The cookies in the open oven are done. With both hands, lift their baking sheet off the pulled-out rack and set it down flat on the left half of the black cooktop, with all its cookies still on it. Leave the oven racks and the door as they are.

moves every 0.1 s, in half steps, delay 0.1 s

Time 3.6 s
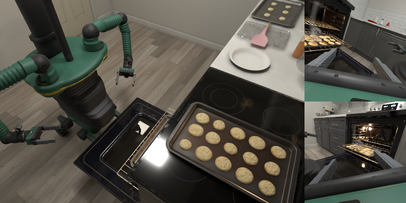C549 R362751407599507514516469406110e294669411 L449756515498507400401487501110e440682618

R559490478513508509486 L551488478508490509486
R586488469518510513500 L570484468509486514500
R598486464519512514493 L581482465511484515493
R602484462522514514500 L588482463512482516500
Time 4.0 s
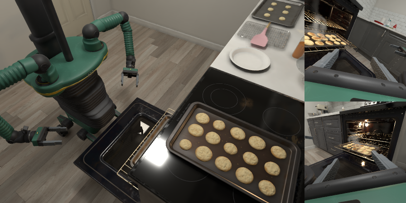C549 R375749402599513510512479403090e298664407 L460754510505512401402480493090e443679617

R604484460524514515493 L591482463512482516493
R605486462522514517500 L590482461511482518500
R605486462522516517493 L590480461511480518493
R605484462522516517500 L590480464512480516500
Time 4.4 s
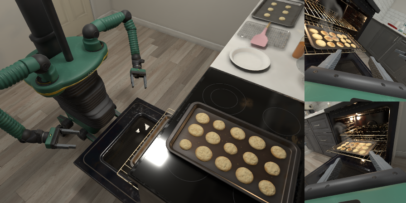C549 R398747394597522503504497400076e309657402 L479750502514522403407469479076e449674612

R602484462522516517493 L590480464512480516493
R602484462522514517500 L590482464512480516500
R604484460522514517493 L588480463512482516494
R604484460522516517500 L587480464512482516500
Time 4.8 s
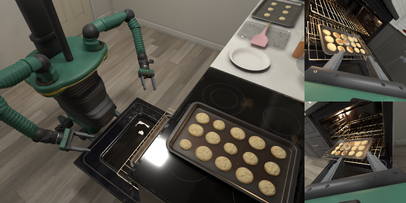C549 R420744386594534499494514401062e323651398 L498747493523532408416460465062e455670606

R604484463524516515494 L588480466512480516493
R604484460521516516500 L588480466512480516500
R604484460521516516493 L591480465512480516493
R604482460522516517500 L591482465512480516500
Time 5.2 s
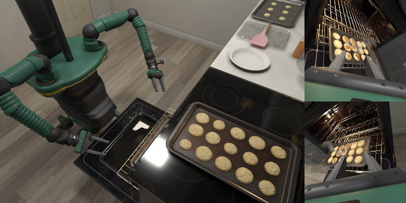C549 R443742378589545496481529406049e339647397 L516743485529544415426454451049e463664596

R604482460522516517493 L588482466512482516493
R604482460521516516500 L588480466512482516500
R601484461521516516493 L590478464514480515493
R601484461521514516500 L588476466514480515500
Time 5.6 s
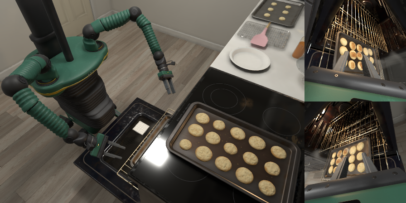C549 R465739370583556496468542415035e358645399 L535740477533555423440450438035e470652574

R598480464521514516493 L584476467512482513493
R582482470516512512500 L570478471511484512500
R561484479511510509500 L552482479508488509500
R532490488506506505500 L528486490
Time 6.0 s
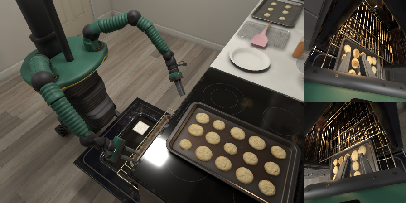C549 R483737363577564498457550425027e383646408 L550737470535564431452449428027e471645548

R511492496 L508492497503496500500
L500496503
hold
hold
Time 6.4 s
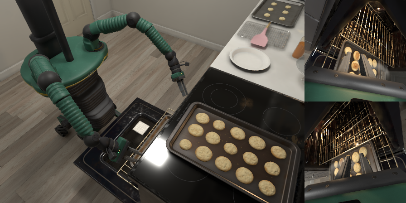C549 R486736362576565498455550426027e388649410 L553736469536565433455450426027e470646542

hold
R496494502
L496494502
hold
hold
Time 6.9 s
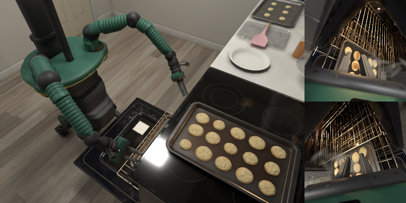C549 R486736362576565498455550426027e388648410 L553736470536565433455450426027e470645542

hold
R499500502 L499498502
R499508502e504514501 L499506502e501516498
R499518502e503526503 L499520502e501528498
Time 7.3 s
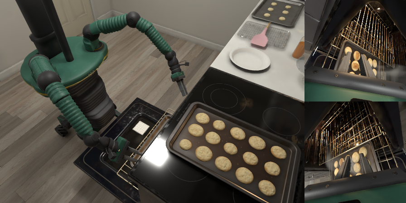C549 R486736362576565498455550426027e388648410 L553736470536565433455450426027e470645542

R499530502e503538503 L499532502e501540496
R499540502e503546500 L497542500e501548496
R499550502e504554498 L497550500e504554498
R499546502e504550498 L497546500e504552498
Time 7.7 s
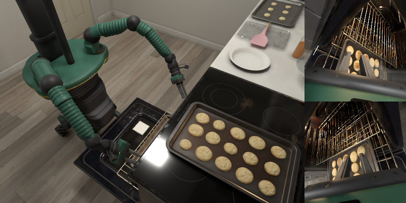C549 R486743362576565498455550426027e388655410 L553743470536565433455450426027e470652542

R499540502e503546500 L499540502e503546497
R499532502e502540501 L499532502e500542497
R497534500e502542501 L497534500e500544497
R499538502e502546501 L499538502e501546496
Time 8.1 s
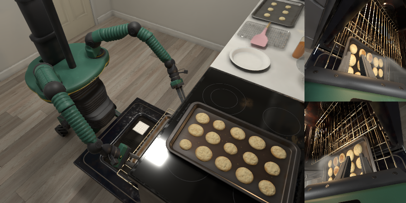C549 R486753362576565498455550426027e388665410 L553753470536565433455450426027e471662543

R499540502e503548500 L499542502e501548496
R499540502e503546500 L497540500e503548497
R499536502e502544501 L497536500e500544497
R499538502e502546501 L499538502e500546497
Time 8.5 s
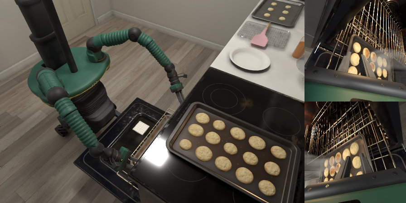C549 R486762362576565498455550426027e388674410 L553762470536565433455450426027e471671542

R498540499e503548500 L499540502e501548496
R498538499e503544500 L499538502e501546498
R499534502e502542501 L497534500e501544498
R499536502e502544501 L499536502e500546497
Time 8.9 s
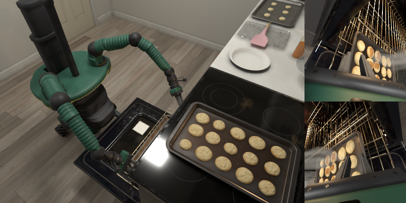C549 R486771362576565498455550426027e388683410 L553771470536565433455450426027e471680542

R499536502e502544501 L499536502e500546494
R499530502e500540503 L498530499e498540496
R499518502e500528503 L497520500e498530496
R499508502
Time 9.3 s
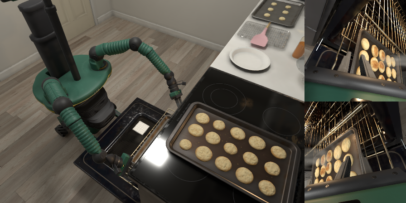C549 R486779362576565498455550426027e388691410 L553779470536565433455450426027e470688542

R499500502
hold
hold
hold
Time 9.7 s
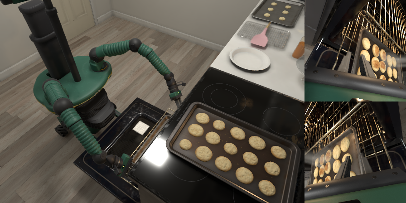C549 R486780362576565498455550426027e388693410 L553780470536565433455450426027e470689542

R504506498500502500500 L504506490500502500500
R510514495 L508514475
R515522492500502500500 L510524467500502500500
R518524489500504500500 L512524465501502498500
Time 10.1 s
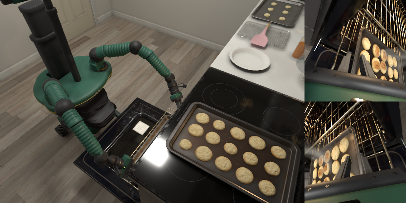C549 R488783361576565497454550427027e389695410 L554783466535565433454450427027e471692540

R519526490 L513524464
R522526493 L513524464498502499500
R525524495498502499500 L512524468
R524520497 L512522474
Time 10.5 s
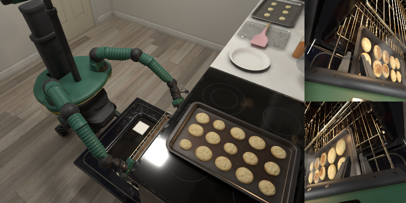C549 R492789359575566496453550428027e393704411 L557789459534565432452450428027e472702533

R520516499 L510514479
R514510499 L506510487
R507504501
hold
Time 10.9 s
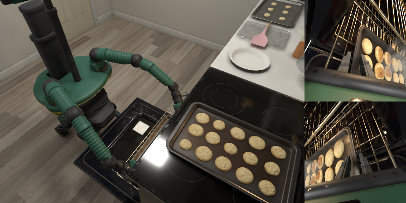C549 R497792359576565496453550428027e396712412 L559793455534565432452450428027e472711529

L500494500
R499498502500500500473 L500496500500500500473
hold
hold
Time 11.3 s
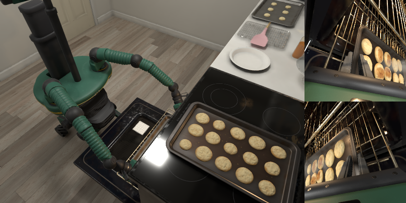C549 R497792359576565496453550428017e396712412 L559792454534565432452450428017e472712528

L499500504
hold
hold
R496482502 L496482505
R489464506 L489464506
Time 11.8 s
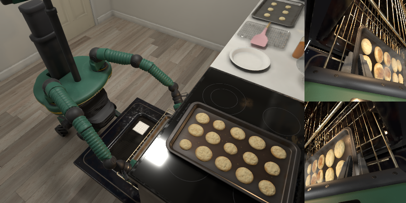C549 R497792359576565496453550428017e396713412 L559792454534565432453449428017e472712528

R471444518 L471444518
R450440533 L448442535
R427452548 L428454549
R413468557 L413470557
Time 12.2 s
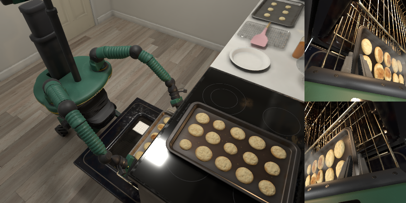C549 R490783364576565495452550428017e391697411 L552783459535565432453450427017e471697534

R409476561 L408478560
R409476561 L406478562
R412470561 L408472560
R415460561 L410462557
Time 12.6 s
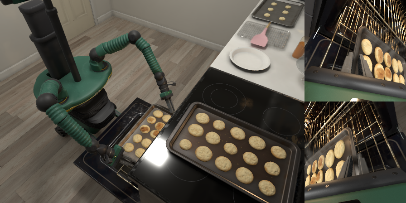C549 R471779376575565495452550428017e373680408 L533779471535565433453450427017e468682555

R419448559 L416450554e467498626
R426440557 L420440552
R433432556 L427430550
R437424551 L431424546
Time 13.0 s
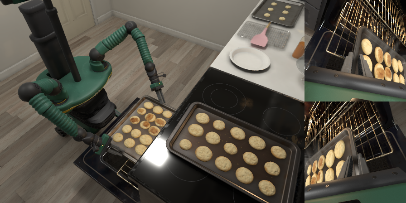C549 R455768388576565495452550428017e357667412 L517768483535566433453450427017e460680582

R440420551 L433422543
R441422549 L436420543
R444426549 L439422540
R449432546 L443428538
